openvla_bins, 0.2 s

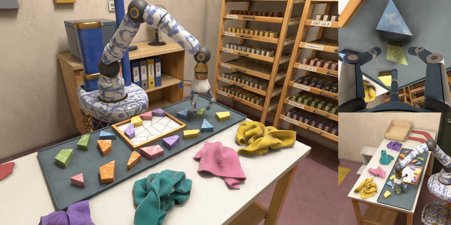R 143 -25 1043, 1 88 47, 50 -41 76, 68, tips 0 -42 147, 37 21 147, -37 21 147. Base. Camera 531, -1 -88 -48

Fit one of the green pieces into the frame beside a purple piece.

128 130 129 128 128 128 118 128 130 128 126 127 128 130 127 128 128 128 128
